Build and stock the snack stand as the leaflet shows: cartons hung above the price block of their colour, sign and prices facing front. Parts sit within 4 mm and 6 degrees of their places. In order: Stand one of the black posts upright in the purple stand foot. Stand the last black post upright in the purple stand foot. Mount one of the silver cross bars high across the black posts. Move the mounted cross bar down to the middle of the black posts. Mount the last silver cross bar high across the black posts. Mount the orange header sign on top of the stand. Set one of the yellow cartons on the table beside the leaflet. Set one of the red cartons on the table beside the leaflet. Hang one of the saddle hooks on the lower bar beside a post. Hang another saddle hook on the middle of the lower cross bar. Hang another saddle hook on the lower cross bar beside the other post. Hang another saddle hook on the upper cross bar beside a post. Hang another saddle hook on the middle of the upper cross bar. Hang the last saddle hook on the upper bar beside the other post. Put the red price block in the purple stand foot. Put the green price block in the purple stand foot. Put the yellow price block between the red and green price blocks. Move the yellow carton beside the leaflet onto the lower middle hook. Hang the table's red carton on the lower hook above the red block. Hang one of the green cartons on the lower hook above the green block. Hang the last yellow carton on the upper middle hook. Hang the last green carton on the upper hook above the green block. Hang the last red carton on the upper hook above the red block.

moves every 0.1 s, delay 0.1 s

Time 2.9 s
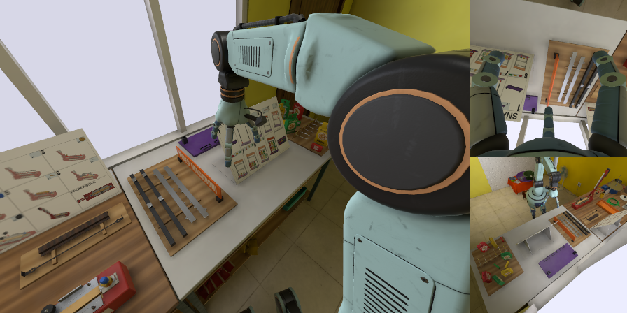C541 R498583356500600499406500465142t500418647i571541647m429541647e535519278

hold
R500498500
R500493500e500494500
R500487500e500487499
R500482500e500481499
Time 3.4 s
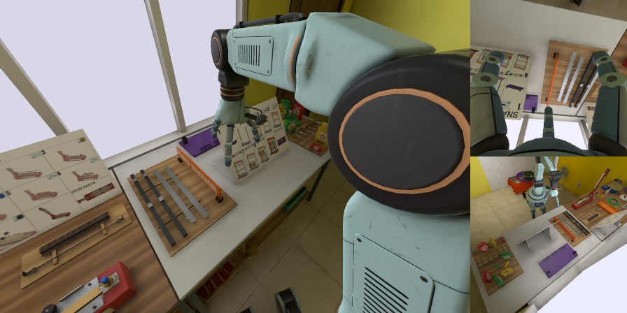C541 R498582356500600499406500465142t500418647i571541647m429541647e535520278

R500478500e500480500
R500473500e500480500
R500476500e500481500
R500478500e500480500
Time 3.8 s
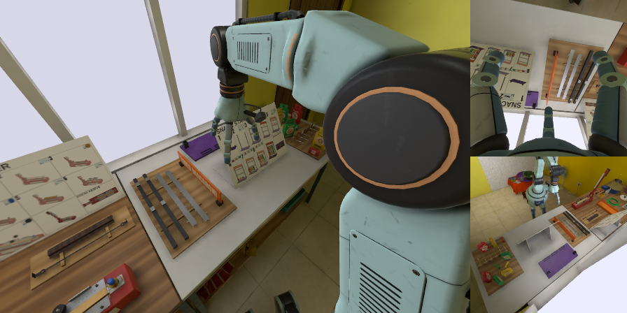C541 R498580357500600499406500465142t500418647i571541647m429541647e535520279

R500480501e500480500
R500479501e500479500
R500478501e500478500
R499478501e500477500
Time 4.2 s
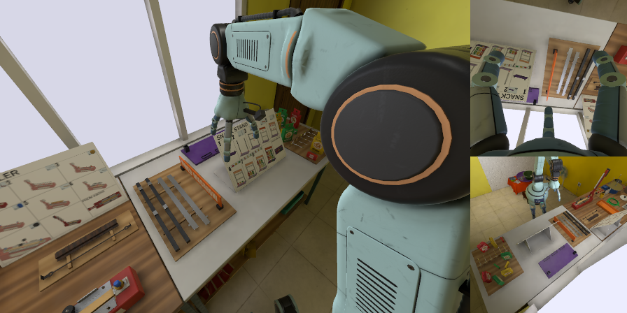C541 R497580358500600500406500465142t500418647i571541647m429541647e535520280

R499477500e500476499
R500477500e500475499
R500478500501500500500e500475499
R500478501e500475499
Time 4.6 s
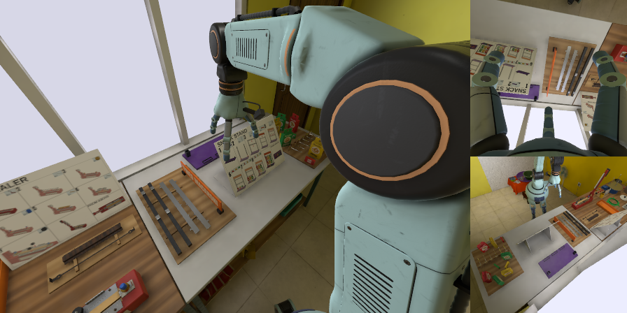C541 R497580359500600500406500465142t500418647i571541647m429541647e534519280

R500480501e500475500
R500481500e500475501
R500482500e500474500
R500487500e500475501
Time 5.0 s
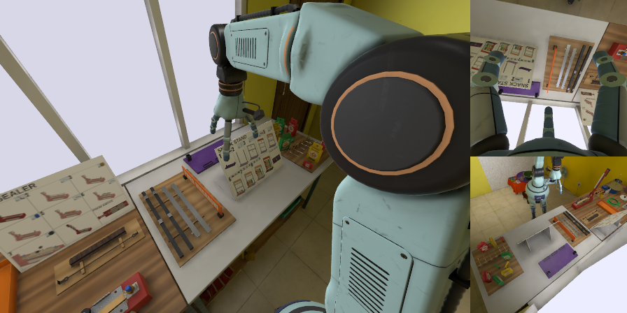C541 R497580360500600501406500465142t500418647i571541647m429541647e534518281

R500493499499500500500e500480501
R500499499
hold
hold
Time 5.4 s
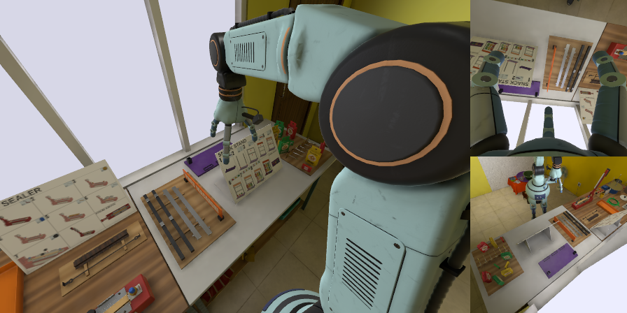C541 R497584360500600499406500465142t500418647i571541647m429541647e534516280

hold
R500498501
B501500501
B505500510
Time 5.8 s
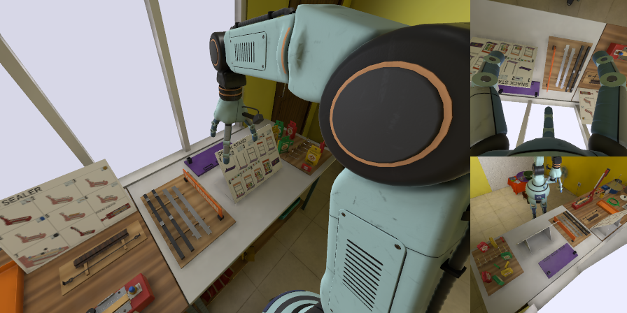C541 R497583360500600500406500465142t500418647i571541647m429541647e534516281

B512499526
B520499542
B527499555
B531499564
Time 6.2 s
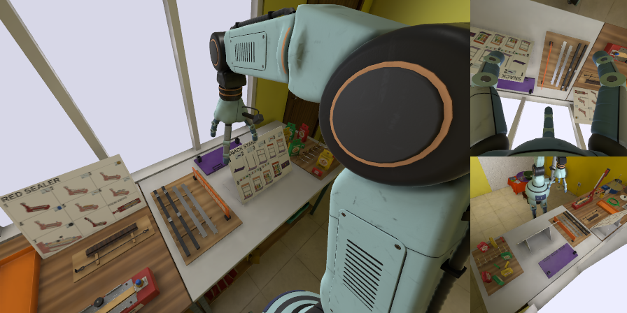C541 R497583360500600500406500465142t500418647i571541647m429541647e534516281

B532499567
B532499566
B528499560
B523499550
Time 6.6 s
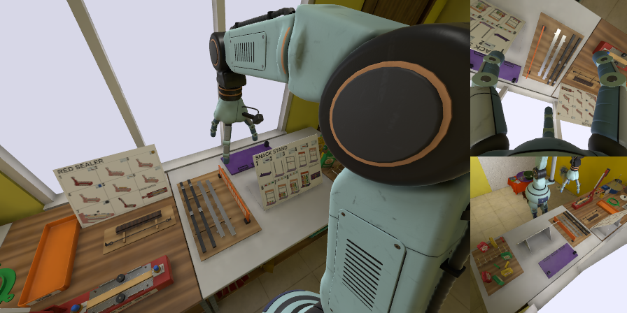C541 R497583360500600500406500465142t500418647i571541647m429541647e535516280

B516499534
B509500518
hold
hold
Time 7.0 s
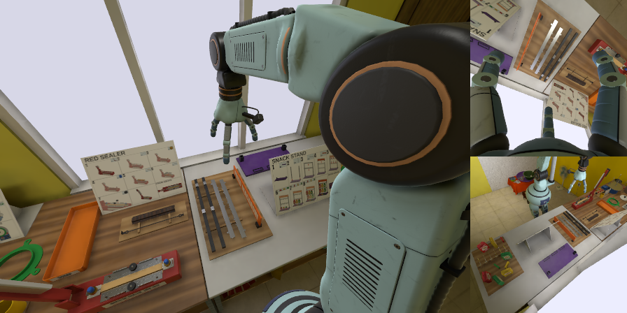C541 R497584360500600499406500465142t500418647i571541647m429541647e534516281

hold
hold
hold
hold
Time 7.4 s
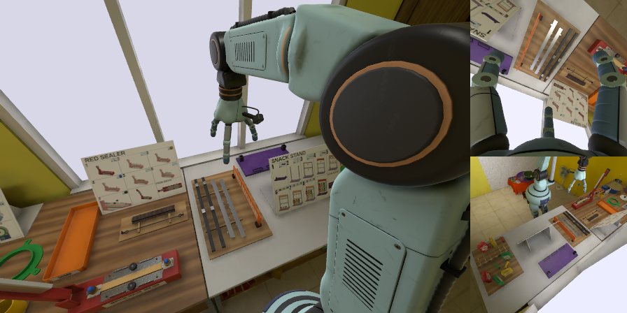C541 R497583360500600500406500465142t500418647i571541647m429541647e534516281

hold
R500500500500501500500t500501500i499500500m501500500
R498503502500504500500t500512500i490494500m510494500
R496507506499509500500
R492514511498518499500t500510499i491495499m509495499
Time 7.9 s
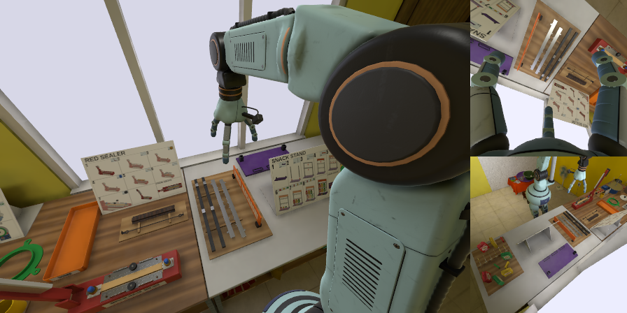C541 R497584360500600500406500467140t500422647i568539647m432539647e534516282

R488521516498527499500t500507499i491495499m509495499
R485526518498531499500t500506500i490495500m510495500
R486527517498532499500t500505500i490494500m510494500
R486527516499532498500t500506500i489494500m511494500
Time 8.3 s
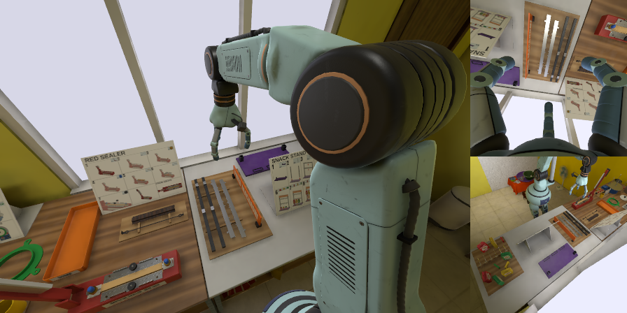C541 R492592366501600496400501503111t500435646i555532646m445532646e529520290

R486528516499533498500t500507500i490494500m510494500
R486528515499533498500t500508500i490494500m510494500
R487529514499532498500t500509500i490494500m510494500
R488530513499532497500t500509500i490494500m510494500
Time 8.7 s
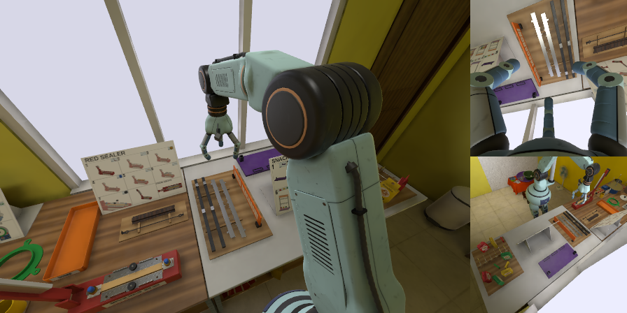C541 R486604373502600493413505549087t500443647i542525647m458525647e523527301

R488530513499532497500t500509500i490494500m510494500
R487531512499533497500t500511500i490494500m510494500
R487530510499532497500t500512500i490494500m510494500
R488531509500532496500t500512500i496497500m504497500
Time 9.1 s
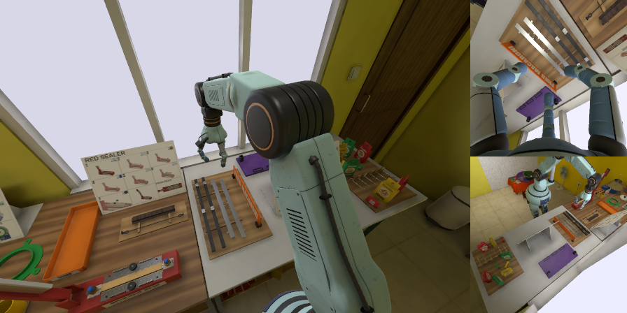C541 R481617378503599490447510584061t500455647i531518647m469518647e518535310

R489532509500533496500t500512500i496498500m504498500
R489533509500533496500t500503500
R490532508500533496500t500508497i486492495m514492495
R490533506500533496500t500505500i499499500m501499500
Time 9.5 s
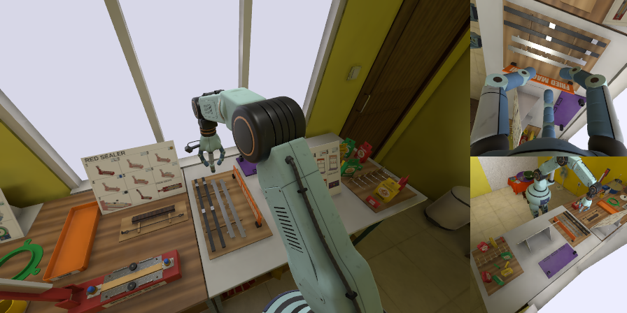C541 R476631382504599487493513599043t500468647i525514647m475514647e513544317

R490533505500532495500t500510498i490494496m510494496
R490534504500532495500t500501501i505503502m495503502
R490535504500532495500t500499501
R491535503500532494500
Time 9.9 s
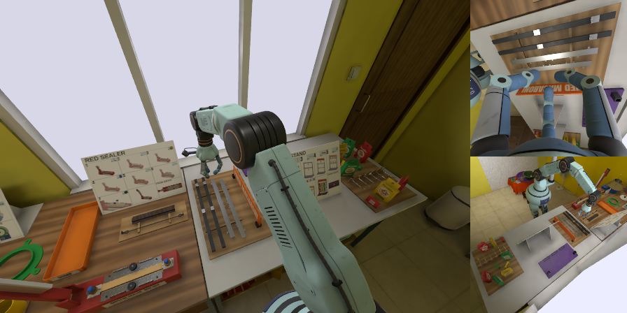C541 R471646384505599484542512590026t500476645i517510644m483510644e508554323

R492537501500532494500i503502501m497502501
R493538500500530494500
R494539499500528494500
R497539496499523494500
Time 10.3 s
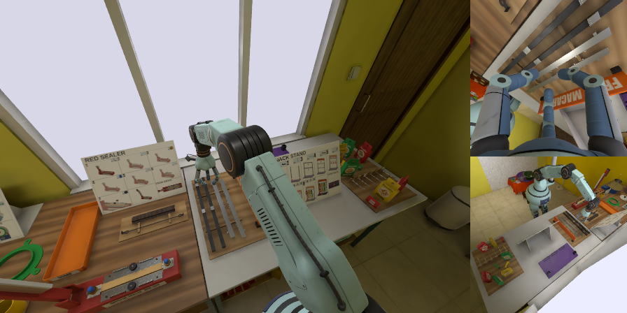C541 R468662385506598481579507561037t500473646i523513646m477513646e504566328

R499539495499518495500
R500537495499511497500
R501535496499506498500
R501526498
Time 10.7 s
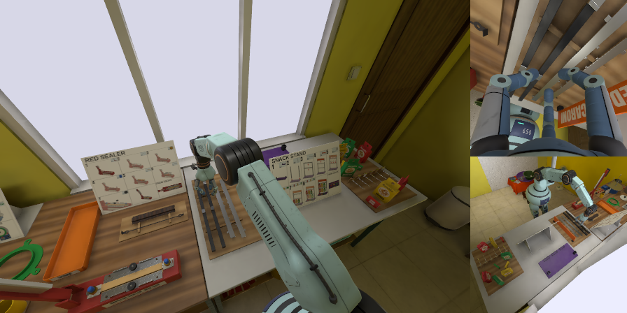C541 R467678383508597477593501537037t500473646i523513647m477513647e501577331

R501515500
R500506500
hold
hold
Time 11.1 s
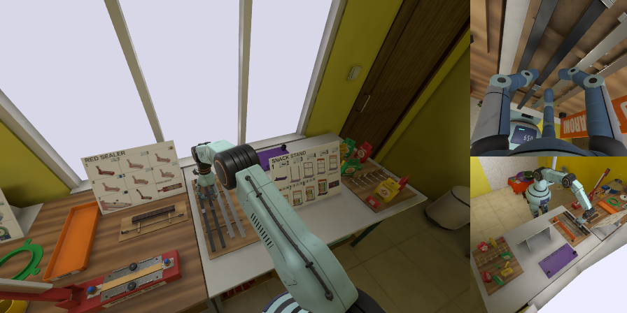C541 R467686382508597477594500535037t500473646i523513647m477513647e500582332

hold
hold
R501503500
R501507500
R501514501
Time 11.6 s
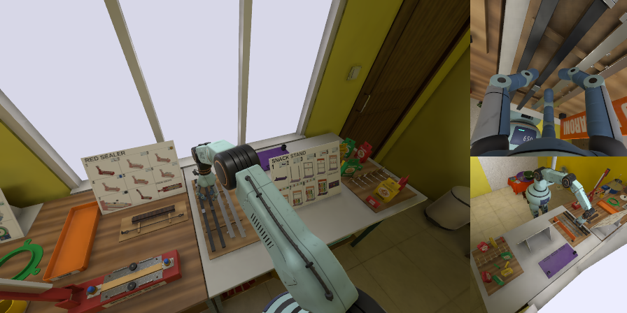C541 R468687382508597477594500535037t500473646i523513647m477513647e500582332

R501519501
R501517500501500500500
R501510500
R501504500
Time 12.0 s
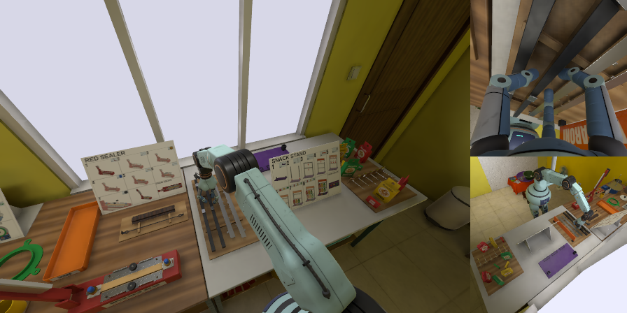C541 R468694382508597477594500535037t500473646i523513647m477513647e500587333

hold
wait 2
Rt500505500i496498500m504498500
hold
Rt500505500i496497500m504497500
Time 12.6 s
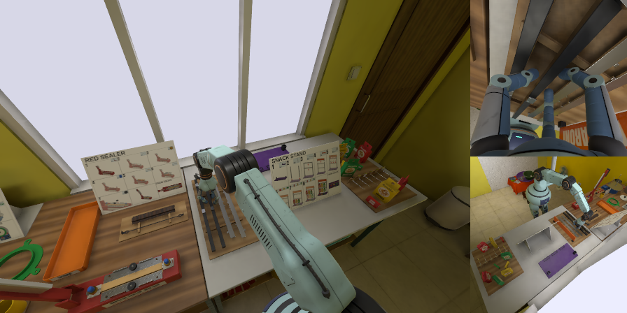C541 R468694382508597477594500535036t500474646i522513647m478513647e500587333

Rt500505500i496497500m504497500
Rt500505500i496497500m504497500
Rt500499500i495498500m505498500
Ri495497500m505498500
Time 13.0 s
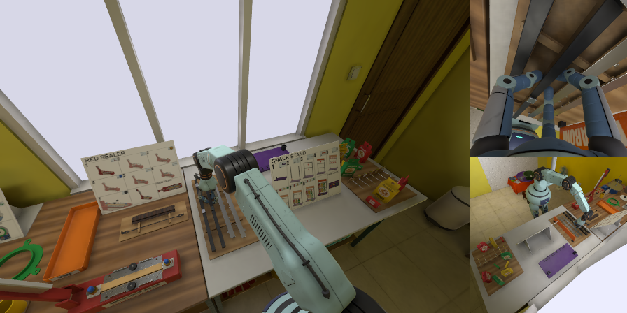C541 R468694382508597477594500535024t500480647i518510647m483510647e500587333

Ri495497500m500500499
Ri495497500m498500500
Ri495496499
Ri494496499
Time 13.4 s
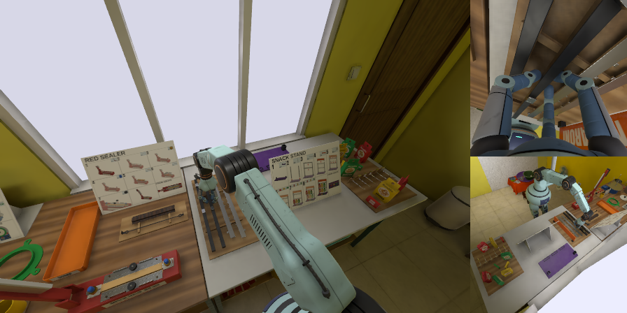C541 R468694383508597477594500535021t500477647i513508647m485509646e500587333

Ri494496499
Rt500502499i498498498m502499499
Rt500508497i492494495m509495496
Rt500515494i486490490m517491491
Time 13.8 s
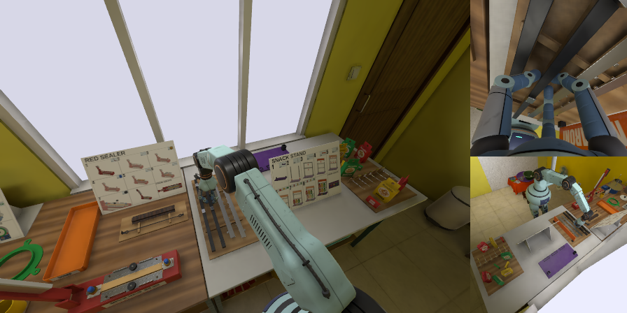C541 R468694383508597477594500535019t500477647i508506647m484509647e500587333

Rt500518492i483487487m519490489
Ri487487489m512491492
Rt500518492i487487489m509491494
Rt500517492i488487490m512491492
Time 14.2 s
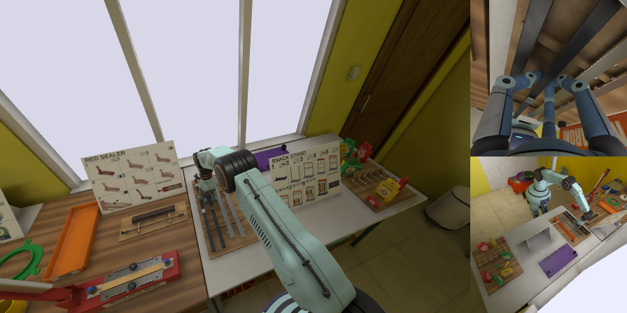C541 R468694382508597477594500535009t500479646i504506645m493506643e500587333

hold
hold
Ri489486490
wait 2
R500498500
R500495500i490485491m512490491
R500488500
R500480500
R499469501
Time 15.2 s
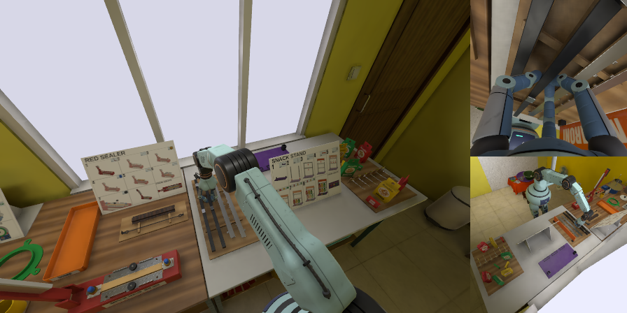C541 R468692382508597477594500535008t500479646i505505645m493506643e500585333

R499458502500500500500i484489488m511492492
R499450502
R500445499
R501453498
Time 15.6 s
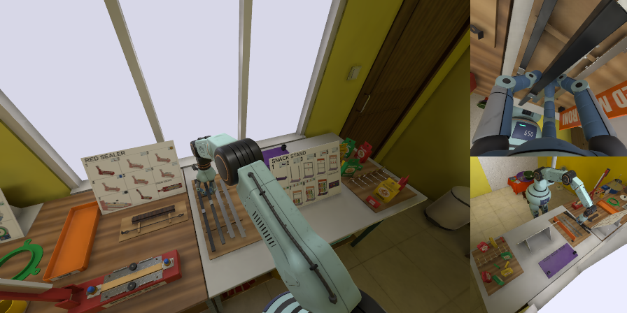C541 R468675383508597478594500535008t500479646i504506645m493506643e502574330

R501468498
R501483499
hold
hold
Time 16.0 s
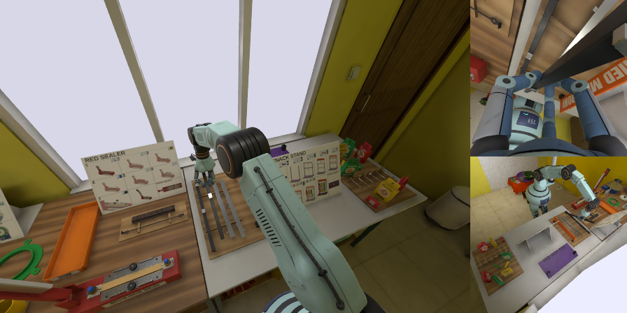C541 R468661382508597478594500535008t500479646i504506645m493506643e504566327

R500500500499500500500
hold
Ri485488488
B500498500
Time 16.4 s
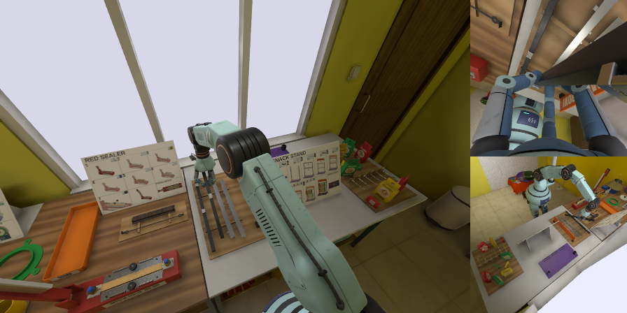C541 R468660382508597477594500535008t500479646i504506645m493506643e504566327

B500494500
B500488500
B500481500
B500475500
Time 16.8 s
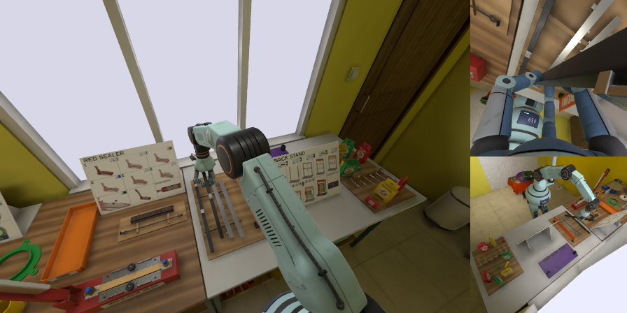C541 R468660383508597477594500535008t500479646i504506645m493506643e504566328

B499471500
B499467499
B500466499
B500466500
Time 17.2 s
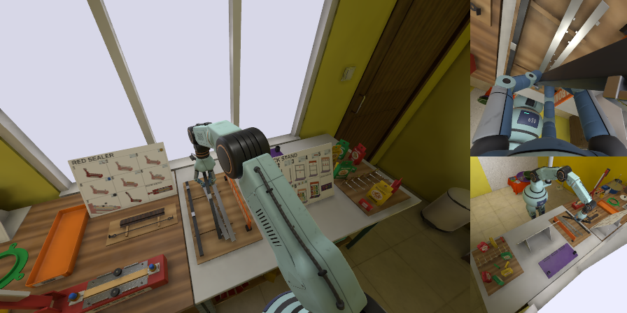C541 R468660382508597477594500535008t500479646i503506644m493506643e504566328

B500466500
B500469500
B500472500
B500476500
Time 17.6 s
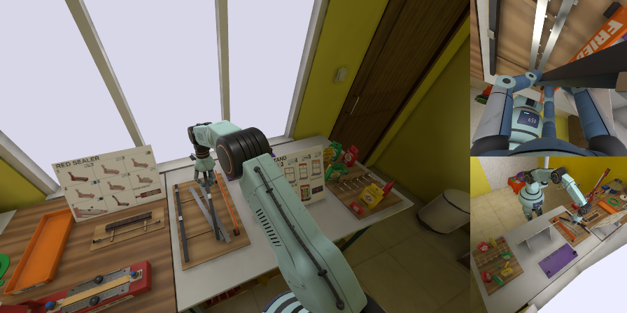C541 R468660382508597477594501535008t500479646i503506644m492506643e503566327

B500482500
B500488500
hold
hold
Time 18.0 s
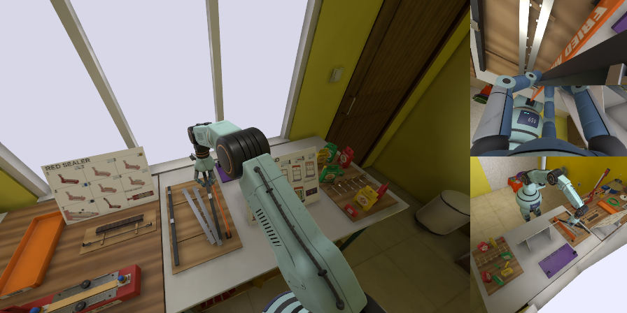C541 R468660382508597477594501535008t500479646i503506644m492506643e503566327

hold
hold
hold
R502494506501500502500
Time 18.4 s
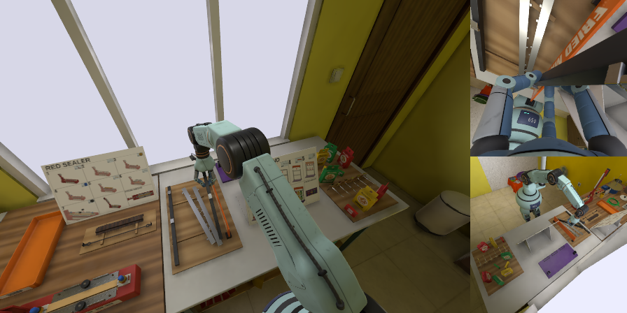C541 R468660382508597477594500535008t500479646i503506644m492506643e504566328

R503488514503500506500i486487488
R507478530507499512500
R512471544510497517500
R515468553514497521500
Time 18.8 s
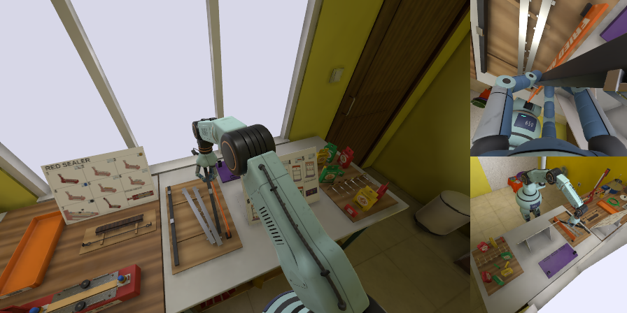C541 R469656389499598482593507536008t500479646i503506644m492506643e508563328

R517471555516496522500
R520473557519496521500
R523476558521497519500
R526478558523498516500
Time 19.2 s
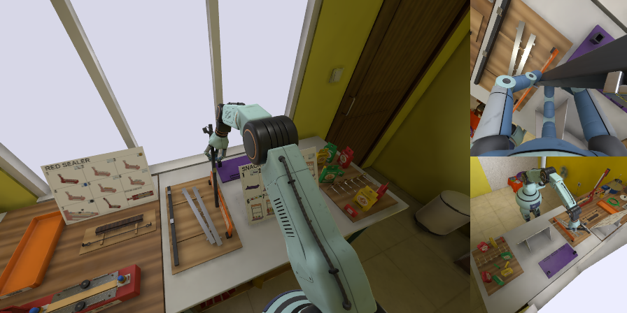C541 R475643413469595504585526545008t500479646i503506644m492506643e520559331

R528479556524499513500
R531480554525500510500
R534480553525502507500
R538480551525503504500
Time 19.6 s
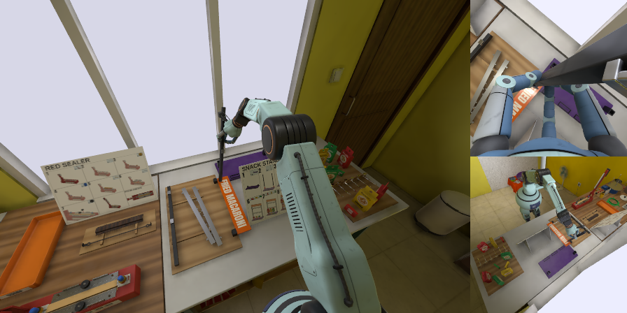C541 R487633438452581533579524556008t500479646i503506644m493506643e531560334

R540480548524504501500
R542480545523506499500
R544479543523507497500
R547479540522508494500
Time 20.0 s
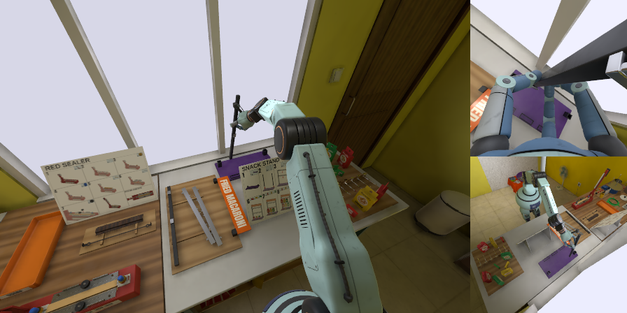C541 R504624460453563561582507557008t500479646i503506644m492506643e539563337

R548481537521509492500
R548488533519509490500
R545497528516509490500i487486488
R530512518510507493500
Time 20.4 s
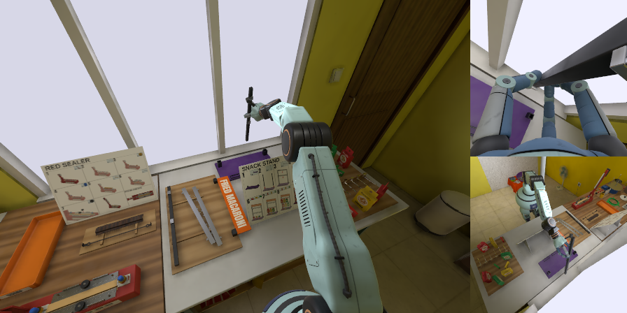C541 R525616477467546583587481545008t500479646i503506644m492506643e545568340

R515522509504504496500
R504519503
R501512501
hold
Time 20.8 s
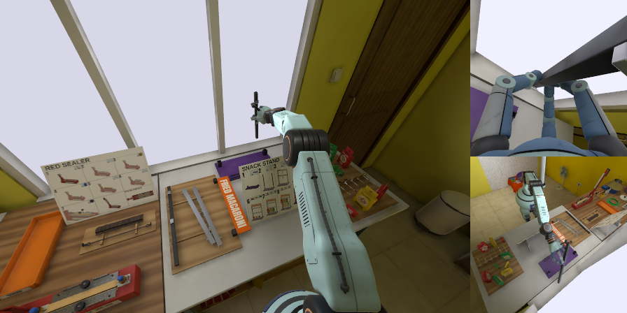C541 R534623482476541588588472538008t500479646i503506644m493506643e547575342

hold
R499500499
hold
hold
